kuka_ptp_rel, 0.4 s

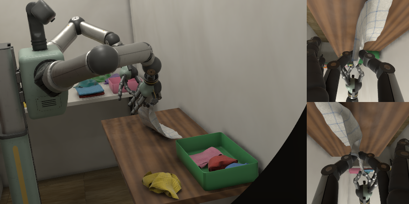R joints 128 63 -123 123 -49 28 -21, 466 -170 177, 5 56 -83, -100 2 -5, 0, tips 0 -10 146, 23 83 143, 0 7 148, -23 84 143. L joints 126 49 -125 125 -31 21 -6, 462 58 180, 4 -63 -78, 100 1 4, 0, tips 0 10 146, 23 -78 145, 0 -5 149, -23 -78 145. Torso joints 648. Base. Camera -3 -1859 686, 27 92 -27, 95 -30 -9

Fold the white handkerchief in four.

R: PTP_REL {A1 -2.78, A2 1.99, A3 -1.48, A4 2.97, A5 1.33, A6 -3.58, A7 -1.08}
L: PTP_REL {A1 -4.19, A2 1.12, A3 0.32, A4 2.66, A5 -0.37, A6 -4.04, A7 -1.77}
L: GRIP(0.1)
